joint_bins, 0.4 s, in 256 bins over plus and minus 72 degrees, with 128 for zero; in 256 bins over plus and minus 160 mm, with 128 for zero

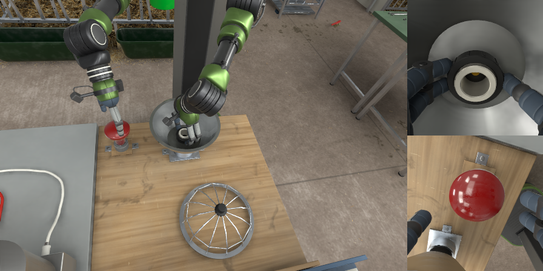R joints -11 18 73 27 -59 135, 614 -75 142, 0 0 -100, -67 -74 0, 93, tips 0 -56 145, 12 54 147, -12 55 147. L joints -3 22 55 33 -99 56, 548 134 81, 1 0 -100, -60 -80 -1, 50, tips 0 35 145, 12 -31 146, -12 -33 147. Torso joints 827. Base. Camera 1019 250 715, -61 -7 -79, -26 96 12

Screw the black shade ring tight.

128 128 128 128 128 128 190 128 128 128 128 128 128 128 128 128 118 138 111 80 116 51 71 128 128 128 128 128 128 128 128 128 128 128 128 128
